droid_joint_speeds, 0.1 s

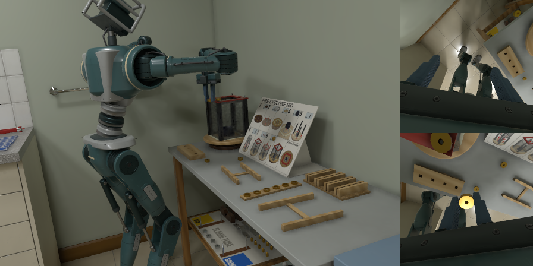R joints 88 49 -82 116 92 -97 54, 404 -188 1036, -1 -1 -100, 22 -98 1, 25. L joints 95 64 -69 121 -75 110 78, 359 266 1133, 0 0 -100, 30 -95 0, 91. Torso joints 439. Base. Camera -680 -1391 1251, 62 75 -23, 75 -65 -8

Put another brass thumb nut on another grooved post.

[0.08, -0.73, 0.01, -0.78, -0.03, -0.08, -0.05, 1.00, 0.00, 0.00, 0.00, 0.00, 0.00, 0.00, 0.00, 0.18, 0.000, 0.000, 0.000, 0.00]
